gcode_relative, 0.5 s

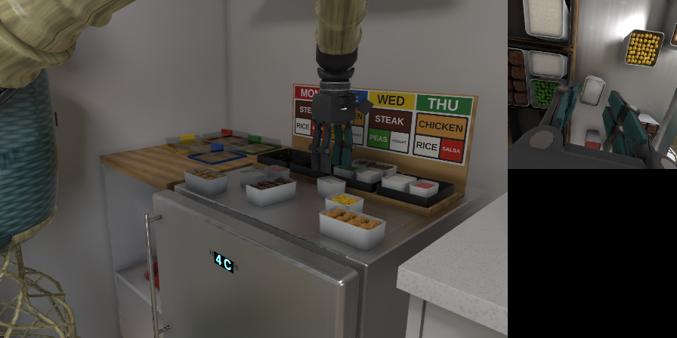R 702 -294 84, 0 0 -100, -100 1 0, 50. Base. Camera 76 -925 315, 53 80 -27, 83 -56 -1

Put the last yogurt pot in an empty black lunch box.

G91 G1 X-0.1 Y-0.8 Z-10.5
